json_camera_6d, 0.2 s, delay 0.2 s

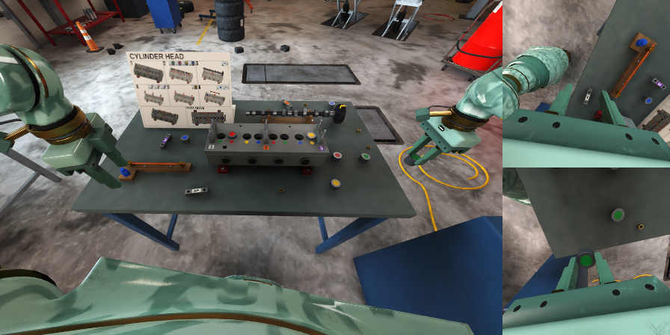R 501 -34 506, -1 60 80, 2 -80 60, 31. L -305 11 381, 1 59 81, -19 -79 58, 51. Base. Camera 529, 0 -59 -80
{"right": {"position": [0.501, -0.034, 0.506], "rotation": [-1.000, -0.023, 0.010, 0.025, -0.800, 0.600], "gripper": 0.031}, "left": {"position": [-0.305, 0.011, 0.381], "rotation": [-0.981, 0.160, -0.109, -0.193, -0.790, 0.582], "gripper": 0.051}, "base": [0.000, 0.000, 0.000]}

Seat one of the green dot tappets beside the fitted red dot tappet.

{"right": {"position": [0.501, -0.038, 0.501], "rotation": [-1.000, -0.025, 0.009, 0.025, -0.799, 0.601], "gripper": 0.000}, "left": {"position": [-0.305, 0.011, 0.381], "rotation": [-0.981, 0.160, -0.109, -0.193, -0.790, 0.582], "gripper": 0.051}, "base": [0.000, 0.000, 0.000]}
